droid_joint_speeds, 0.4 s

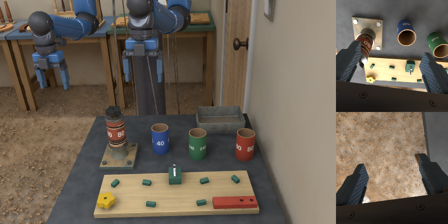R joints 11 0 111 0 -111 -5, 421 -283 187, 0 0 -100, 11 99 0, 80. L joints -20 18 99 -1 -110 14, 526 60 251, 12 -2 -99, 9 100 -1, 94. Torso joints 832. Base. Camera 1460 193 640, -87 -6 -48, -4 100 -4

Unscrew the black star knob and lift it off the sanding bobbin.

[-0.53, 0.38, -0.39, 0.01, 0.01, 0.92, 0.23, 0.38, -0.36, 0.31, 0.07, 0.34, -0.57, 0.00, 0.000, 0.000, 0.001, 0.000]
